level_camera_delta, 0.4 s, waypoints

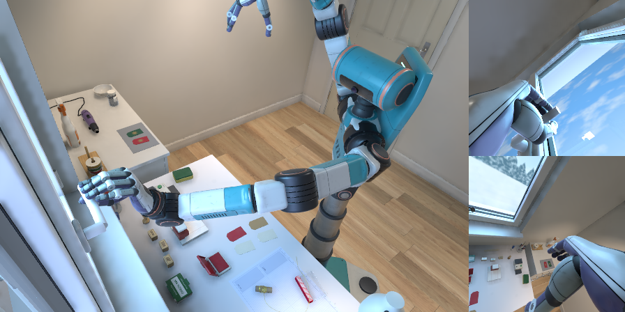R 58 326 918, 0 100 0, -99 0 15, 93, tips 15 -10 122, 21 103 119, 4 105 123, -13 105 119, -28 101 98. L -267 479 414, -78 -25 -57, -20 97 -15, 19, tips 15 -29 122, 21 -64 123, 4 -64 123, -12 -62 120, -28 -64 107. Camera 1947, 3 66 75, 100 -5 0

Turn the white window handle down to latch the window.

R500500500 L500500500500500500481t500495499i500500501m500503500r500504499l500504500
